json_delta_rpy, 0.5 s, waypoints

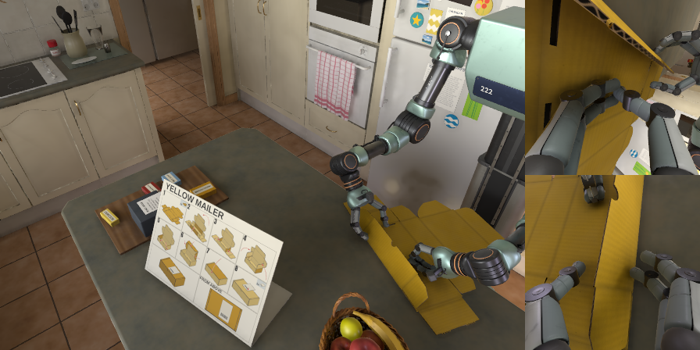R 487 -100 31, -1 68 -74, 99 -10 -11, 66, tips 0 -45 146, 12 44 146, -12 31 145. L 472 49 18, 0 -76 -65, -1 -65 76, 0, tips 0 10 144, 12 2 143, -12 2 143. Base. Camera 1219 407 942, -41 -66 -63, -83 56 -4

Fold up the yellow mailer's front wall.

{"right": {"position": {"x": -4.6, "y": 0.9, "z": -11.0}, "rotation": {"roll": 0.1, "pitch": 3.7, "yaw": -0.1}, "grip": 0.40, "thumb": {"thumb_x": 0.0, "thumb_y": -0.1, "thumb_z": 0.0}, "index": {"index_x": 0.0, "index_y": 0.3, "index_z": 0.0}, "middle": {"middle_x": 0.0, "middle_y": -9.8, "middle_z": 0.5}}, "left": {"position": {"x": 0.5, "y": -2.1, "z": -6.5}, "rotation": {"roll": -0.3, "pitch": 0.2, "yaw": -0.1}, "thumb": {"thumb_x": 0.0, "thumb_y": -1.4, "thumb_z": 0.4}, "index": {"index_x": 0.0, "index_y": -7.6, "index_z": 2.8}, "middle": {"middle_x": 0.0, "middle_y": -6.7, "middle_z": 2.5}}}
